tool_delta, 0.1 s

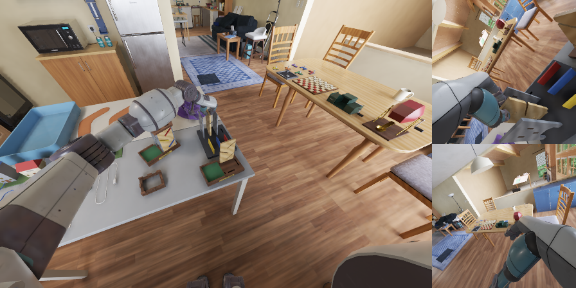R 570 123 255, -37 61 70, 90 5 43, 119, tips 21 -14 152, 30 130 154, 6 130 155. L -50 536 736, -11 90 42, -94 4 -33, 3, tips 22 -46 153, 31 -69 155, 6 -70 154. Base. Head -4 48. Camera 731, 0 75 66, 100 0 0

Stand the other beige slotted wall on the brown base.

R500500500 L490500469503500505497t502481493i499514495m500505498 B500500500
